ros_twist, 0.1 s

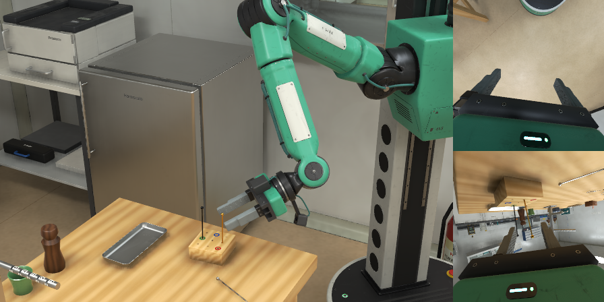R 377 -741 96, -1 -92 -38, 100 0 -1, 50. L 576 -49 283, 0 0 -100, 0 100 0, 110. Camera 1564 -1056 855, -87 23 -44, 27 96 -2

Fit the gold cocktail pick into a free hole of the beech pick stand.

right_twist: {linear: {x: -0.002, y: 0.018, z: 0.013}, angular: {x: 0.00, y: 0.00, z: 0.00}}
right_gripper: {position: 0.050}
left_twist: {linear: {x: 0.000, y: 0.000, z: 0.000}, angular: {x: 0.00, y: 0.00, z: 0.00}}
left_gripper: {position: 0.110}
